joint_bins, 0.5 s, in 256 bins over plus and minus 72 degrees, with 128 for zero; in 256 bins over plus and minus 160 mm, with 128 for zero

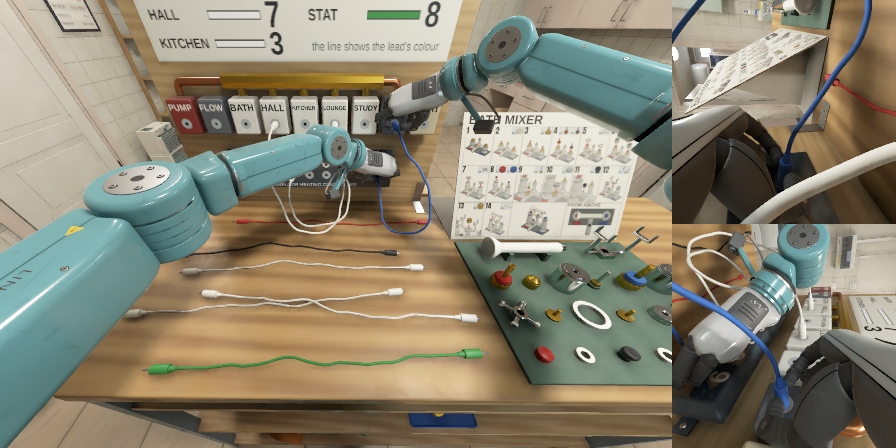R joints 118 32 -91 64 119 -47 -77, 728 -132 241, 69 7 -72, -1 100 9, 8, tips 20 30 107, 18 61 108, 7 45 62. L joints 104 -1 -93 47 100 -29 -62, 728 -110 110, 69 -11 -71, 4 99 -12, 7, tips 21 -31 107, 18 -60 106, 7 -45 62. Torso joints 202. Base. Head 0 41. Camera 198 0 413, 75 0 -66, 0 -100 0

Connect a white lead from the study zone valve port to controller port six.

136 137 124 147 121 130 145 29 127 125 127 127 133 127 127 127 135 142 136 113 151 120 134 158 30 125 130 128 127 124 129 128 129 133 129 128 128 128 128 128
